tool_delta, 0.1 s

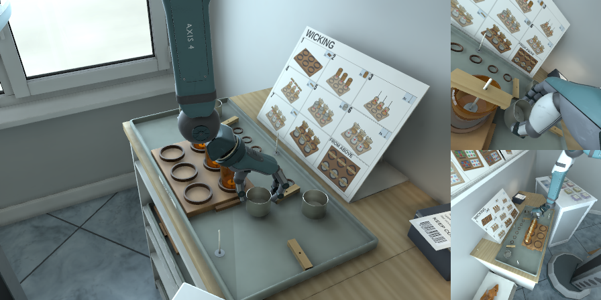R 70 573 632, 4 100 0, 99 -4 14, 48, tips 15 15 124, 21 78 125, 4 78 125. Camera 627, 0 58 81, 100 0 0

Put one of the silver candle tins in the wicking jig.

R501500465500500500485t500513499i500492499m500494499
